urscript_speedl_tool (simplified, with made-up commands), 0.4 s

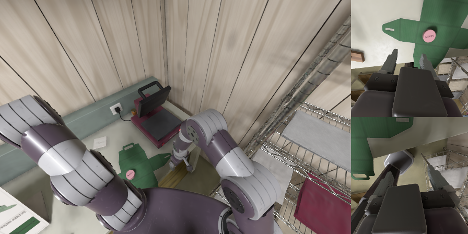R 22 748 314, -2 100 3, 75 0 66, 94. L -347 695 211, -1 100 4, 90 0 44, 62. Base. Camera 868, 0 74 68, 100 0 0

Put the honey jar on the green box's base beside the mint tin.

right: speedl(in_tool([0.000, 0.000, 0.000, 0.00, 0.00, 0.00]), a=5)
right: rq_move(1)
left: speedl(in_tool([0.001, 0.000, 0.000, 0.00, 0.00, 0.00]), a=5)
left: rq_move(88)
set_base([0.006, 0.003, -0.032])
